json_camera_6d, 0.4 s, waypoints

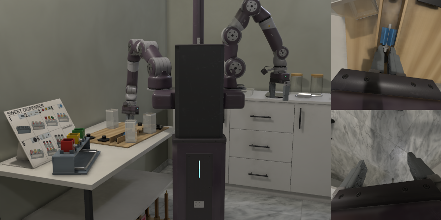R 577 -67 1894, 1 98 18, -37 -17 91, 94. L -219 97 2271, -7 100 4, -90 -8 44, 14. Base. Camera 592, -1 -98 -19
{"right": {"position": [0.577, -0.067, 1.894], "rotation": [-0.928, 0.076, -0.366, -0.373, -0.168, 0.912], "gripper": 0.094}, "left": {"position": [-0.219, 0.097, 2.271], "rotation": [-0.440, 0.010, -0.898, -0.896, -0.078, 0.438], "gripper": 0.014}, "base": [0.000, 0.000, 0.000]}

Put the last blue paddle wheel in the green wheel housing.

{"right": {"position": [0.577, -0.067, 1.894], "rotation": [-0.928, 0.076, -0.366, -0.373, -0.169, 0.912], "gripper": 0.094}, "left": {"position": [-0.216, 0.124, 2.286], "rotation": [-0.440, 0.009, -0.898, -0.895, -0.081, 0.438], "gripper": 0.014}, "base": [0.000, 0.000, 0.000]}
